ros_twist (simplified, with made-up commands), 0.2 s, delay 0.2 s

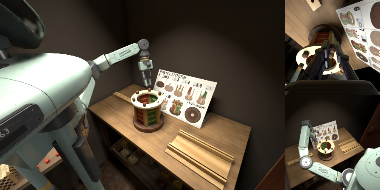R 722 -225 235, -22 -12 -97, 48 -87 0, 17. Base. Camera -72 -377 631, 83 21 -52, 20 -98 -7

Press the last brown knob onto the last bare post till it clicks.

twist: {linear: {x: -0.196, y: -0.107, z: 0.003}, angular: {x: 0.01, y: 0.00, z: -0.29}}
gripper: {position: 0.000}
cmd_vel: {linear: {x: 0.000, y: 0.000}, angular: {z: 0.00}}
